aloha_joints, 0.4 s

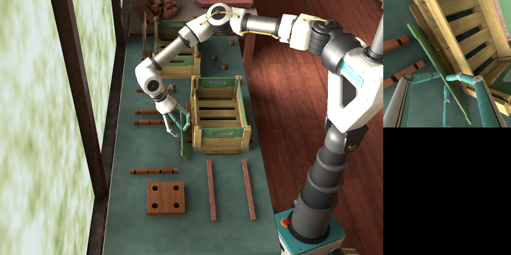R joints 88 50 -121 61 -63 84 82, 485 -371 30, -42 14 -90, -16 96 22, 20, tips 0 -23 200, 3 1 194, -20 11 200. Torso joints 415. Base. Camera 949 829 1328, -27 -65 -71, -93 36 2
[1.531, 0.871, -2.118, 1.060, -1.104, 1.467, 1.427, 0.11, 0.000, -0.023, 0.200, 0.003, 0.001, 0.194, -0.020, 0.011, 0.200, 0.415, 0.000, 0.000, 0.000]

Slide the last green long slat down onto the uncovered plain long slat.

[1.556, 0.885, -2.116, 1.084, -1.110, 1.484, 1.442, 0.11, 0.000, -0.022, 0.199, -0.003, -0.001, 0.192, -0.020, 0.011, 0.200, 0.415, 0.000, 0.000, 0.000]
